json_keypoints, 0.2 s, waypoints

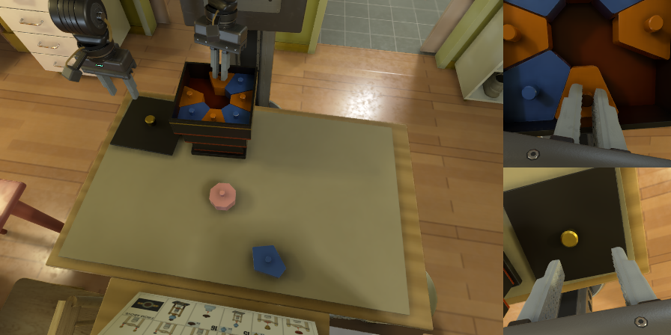R 413 -278 154, 0 0 -100, -11 -99 0, 50. L 361 -33 186, 25 -7 -97, -28 -96 0, 12. Base. Camera 884 85 696, -46 -3 -89, -8 100 1
{"right": {"points": [413.3, -277.5, 274.5, 417.4, -243.0, 154.4, 409.5, -312.6, 154.6]}, "left": {"points": [331.2, -24.9, 302.3, 356.9, -48.9, 186.4, 365.7, -18.0, 186.5]}, "base": [0.0, 0.0, 0.000]}

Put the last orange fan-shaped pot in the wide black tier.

{"right": {"points": [413.3, -277.6, 274.3, 417.4, -243.1, 154.2, 409.5, -312.6, 154.4]}, "left": {"points": [331.4, -25.1, 301.2, 354.9, -56.3, 185.3, 367.9, -10.9, 185.3]}}
